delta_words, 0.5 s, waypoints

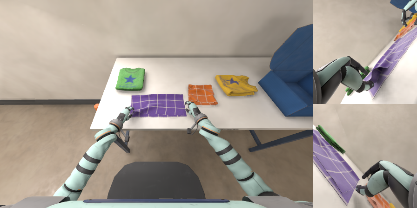R 183 532 356, -17 74 65, -19 -67 71, 12, tips 13 22 104, 13 57 105, 6 36 62. L -143 532 318, 23 75 61, -26 66 -71, 12, tips 13 -22 104, 13 -57 105, 5 -36 62. Base. Head 0 48. Camera 565, 0 82 58, 100 0 0

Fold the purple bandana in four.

R right 49 up 44 near 17 tipnear 16 ccw 15 tipright 7 open 1t500499500i500500500m500500500 L left 65 up 40 near 8 tipnear 14 cw 9 tipleft 7 close 1t500500500i500500500m500500500 B500500500
